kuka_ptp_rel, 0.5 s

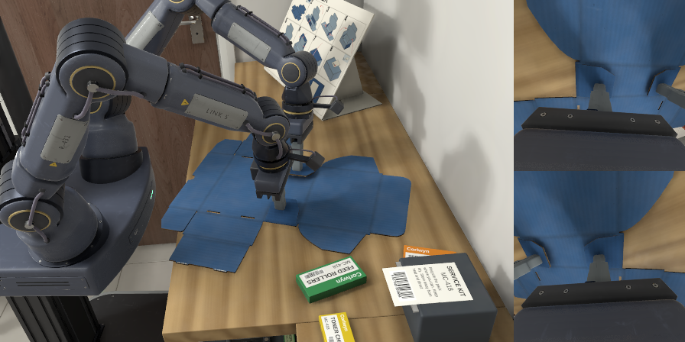R joints -13 39 0 93 -13 49 37, 506 -82 872, 5 19 -98, -25 -95 -19, 0. L joints -11 48 7 77 -15 61 9, 543 57 873, -4 -18 -98, -25 -95 19, 0. Torso joints 453. Base. Camera 563 -882 1507, -10 82 -56, 99 6 -8

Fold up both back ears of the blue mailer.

R: PTP_REL {A1 -3.42, A2 -3.44, A3 -1.17, A4 -2.95, A5 -1.32, A6 8.65, A7 1.98}
R: GRIP(0.1)
L: PTP_REL {A1 -3.05, A2 -3.27, A3 -1.24, A4 -2.32, A5 -1.43, A6 6.30, A7 1.59}
L: GRIP(1.3)
